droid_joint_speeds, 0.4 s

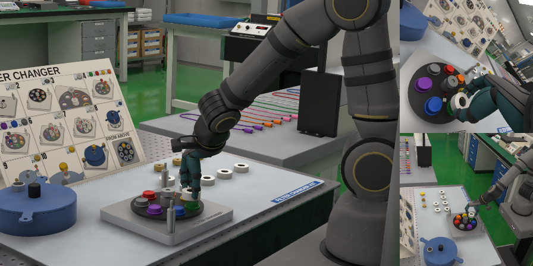R joints -24 4 -13 135 -63 28 99, 433 8 82, 0 0 -100, 83 -56 0, 31, tips 13 17 105, 20 61 105, 6 61 106. Torso joints 501. Base. Camera -357 995 537, 60 -76 -26, -78 -63 4

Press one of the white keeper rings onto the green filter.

[0.00, 0.01, 0.00, 0.00, -0.02, 0.00, 0.03, 0.80, 0.000, 0.000, 0.000, 0.000, 0.000, 0.000, 0.000, 0.000, 0.000, 0.000, 0.000, 0.000, 0.000]
